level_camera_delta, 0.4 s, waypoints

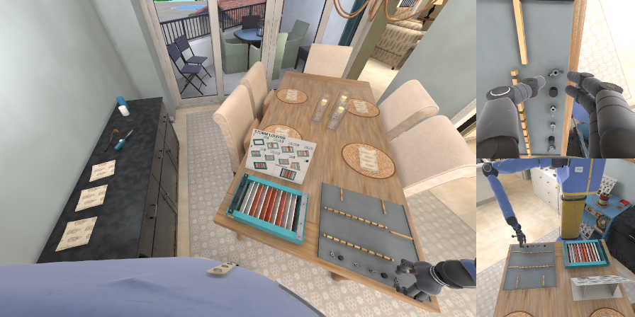R 733 920 63, 0 100 0, -40 1 -92, 38, tips 0 -31 176, 15 30 178, -15 30 178. Base. Camera 976, -1 76 66, 100 1 0

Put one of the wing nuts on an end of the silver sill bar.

R502526499500498500499t500501500i500500500m500500499 B500500500
